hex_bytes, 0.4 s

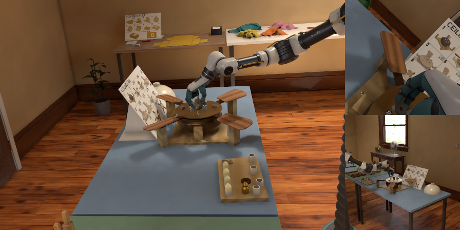R 58 603 1563, 0 100 -1, -100 0 -2, 18, tips 14 31 124, 23 64 125, 5 63 125, -10 43 56, -22 41 51. Base. Camera 1524, -4 38 92, 100 9 0

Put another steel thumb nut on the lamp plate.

8027F4848800800800F79800800800800800800800800800800800800800800800800800800
